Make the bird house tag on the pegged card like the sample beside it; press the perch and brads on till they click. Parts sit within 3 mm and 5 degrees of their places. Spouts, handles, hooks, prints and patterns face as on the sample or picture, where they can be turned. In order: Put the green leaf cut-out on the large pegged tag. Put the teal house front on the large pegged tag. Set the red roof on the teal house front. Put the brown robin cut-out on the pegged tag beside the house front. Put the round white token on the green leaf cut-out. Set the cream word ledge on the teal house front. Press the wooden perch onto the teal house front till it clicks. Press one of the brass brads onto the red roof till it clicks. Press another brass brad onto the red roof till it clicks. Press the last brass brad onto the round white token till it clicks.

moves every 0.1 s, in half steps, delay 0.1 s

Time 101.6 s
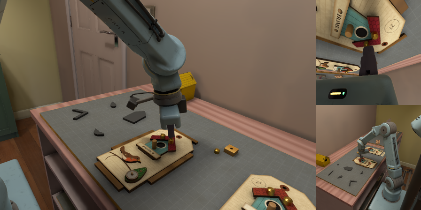C524 R514571361511599500498500600000e449476328

R501510496500500524500
R498514498499500514500
R498518500
R500522500
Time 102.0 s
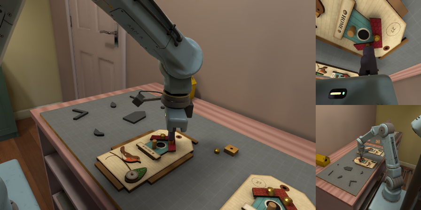C524 R514573360500600500497500600000e454478327

R500528500
R500534500
R500540500
hold
hold
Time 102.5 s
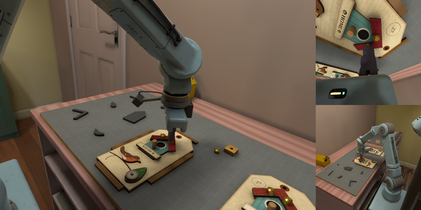C524 R514573360500600500497500600000e454478328

hold
R498530498
R498520498
R498508498
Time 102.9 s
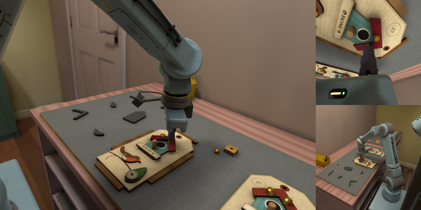C524 R514573360500600500497500600000e454478328

R500498498
R500490498
R506480499500500498524
R530482501500498490500
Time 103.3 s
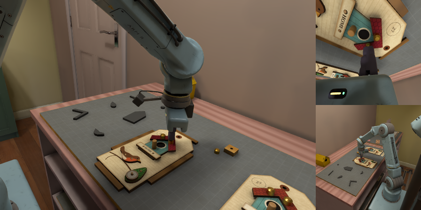C524 R514571360500600500497500600000e453478327

R557490500501496482500
R579496502503494474500
R591498500501494470500
R593502501501494470500
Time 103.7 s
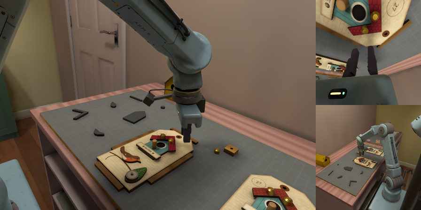C524 R527569360514599501494500600024e457480328

R583506501503494474500
R561512501502494480500
R538520501501496486500
R520522502501500492500
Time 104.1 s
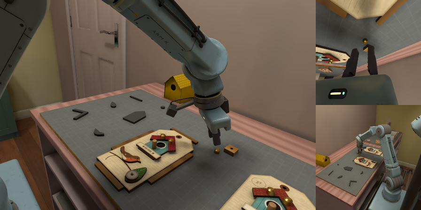C524 R543571361531595503489500599024e463483329

R506522499
R500514500500500498500
hold
hold
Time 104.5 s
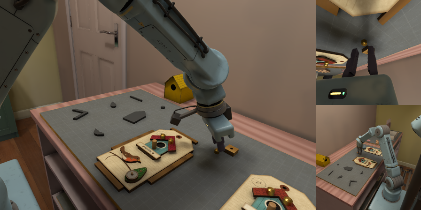C524 R545575361533594504489500599024e464484330

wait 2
R500508498
R500516498
R500520500
R500520500
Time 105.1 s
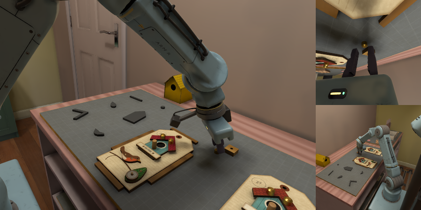C524 R545577360533594504490500599024e465485330

hold
hold
R500500500
hold
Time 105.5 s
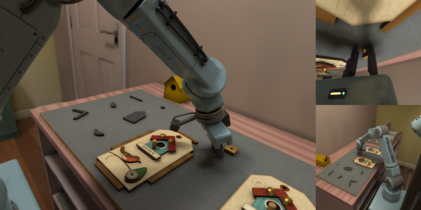C524 R545579360533594504489500599024e466486330

hold
hold
R500500500500500500476
hold
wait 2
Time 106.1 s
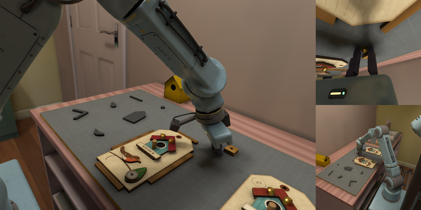C524 R545579360533594504489500599013e466486331

hold
hold
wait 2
R500488500
R498474500
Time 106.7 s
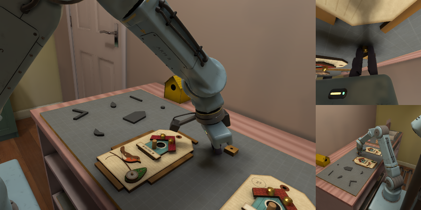C524 R545579360533594504489500599013e466485330

R487456494
R470448484
R443456469
R421476455500498500500
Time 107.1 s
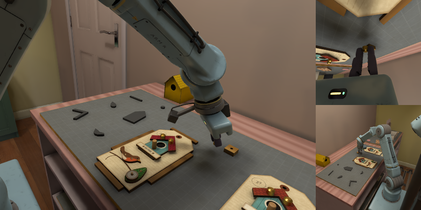C524 R540569358534594504489500599013e456479327

R410486449
R407490450
R407492450
R406494448
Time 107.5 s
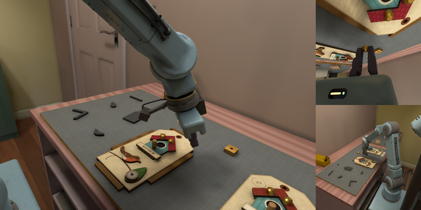C524 R520566347534594504488500599013e438471322

R406500448
R410502449498498502500
R421504455
R434506463
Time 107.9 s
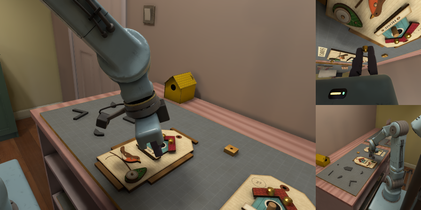C524 R498566335533594504488500599013e419467321

R458514476
R478522488500500500500
R492524497
R496520499
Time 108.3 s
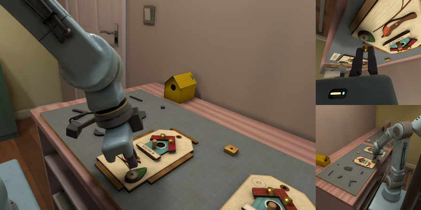C524 R492570331533594504488500599013e416467321

R500512500
R500504500
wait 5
R500502500
R500504500
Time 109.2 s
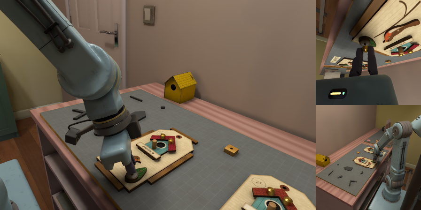C524 R492572331533594504488500599013e417467321

R500506500
R500508500
R500508500
R500508500
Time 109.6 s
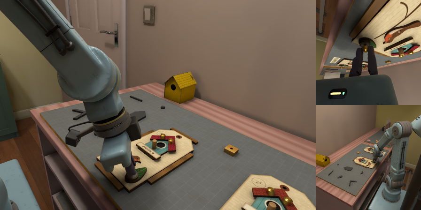C524 R492574331533594504488500599013e418467321

hold
hold
hold
R500500500502500500510
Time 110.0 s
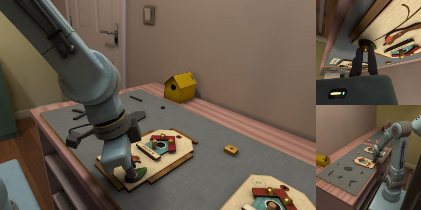C524 R492574331533594504488500599013e419467321

R500500500502500500507
R500500500500500500500
hold
hold
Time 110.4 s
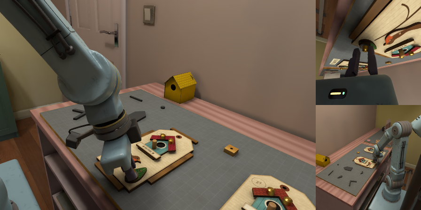C524 R492574331533594504488500599020e419467321

R500500502
R500494502
R500484502
R500482500499500508480
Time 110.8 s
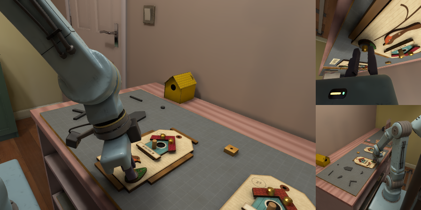C524 R492573332533594504488500599020e418467321

R501488496496500522500
R501496492496500532500
R499500492495500536500
R499504494496500532500
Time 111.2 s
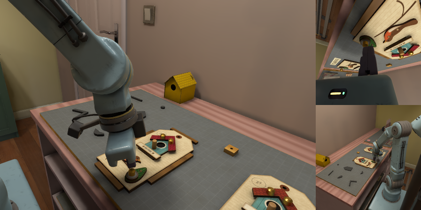C524 R492571330517599502488500599000e423468320

R501508494497500528500
R501514496498500520500
R500516498e526506491
R498516500
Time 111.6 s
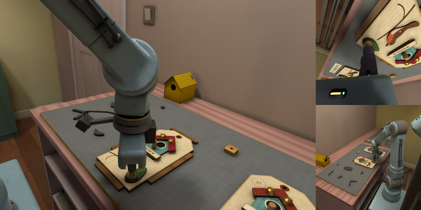C524 R492573330499600500488500599000e431469319

R500524500
R500530500
R498536500
R498538500
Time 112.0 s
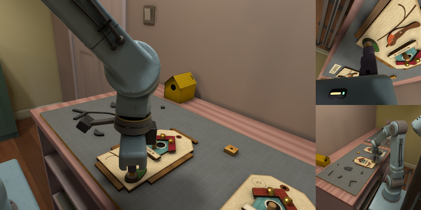C524 R492573330499600500488500599000e432469318

R498538500
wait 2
R498528500
R498518500
R498510500
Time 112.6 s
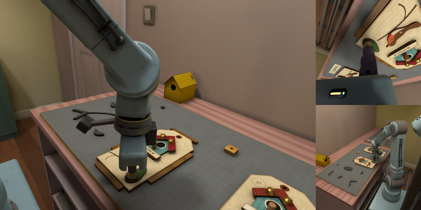C524 R492573330499600500488500599000e431470318

R498500500
R498490500
R500480500
R500462500
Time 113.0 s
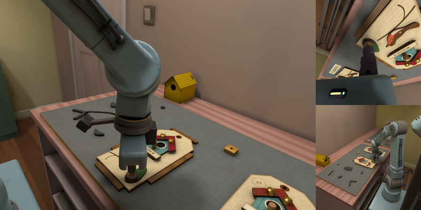C524 R492572330499600500488500599000e430469319

R502446500500500500540
R500430500500500500540
R500420500500500500540
R500424500500500500540
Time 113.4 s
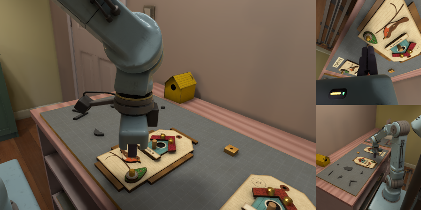C524 R492558330499600500488500599011e421467320

R502438500500500500540
R502458500500498500540
R500476500
R500490500
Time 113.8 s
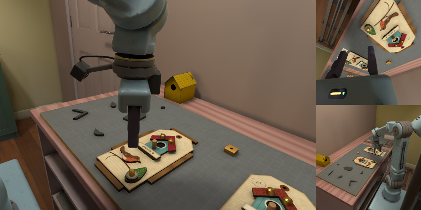C524 R492546330499600500487500599068e416467321

hold
hold
hold
hold
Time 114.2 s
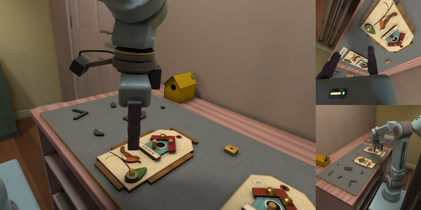C524 R492545330499600500487500599072e416467321

hold
hold
hold
hold
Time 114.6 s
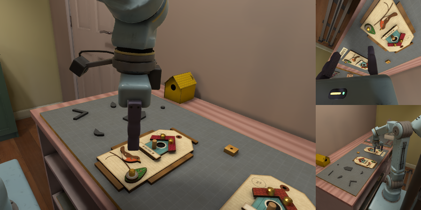C524 R492546330499600500487500599072e416467321

hold
hold
hold
hold
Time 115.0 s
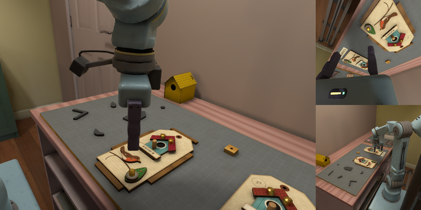C524 R492546330499600500487500599072e416467321

done
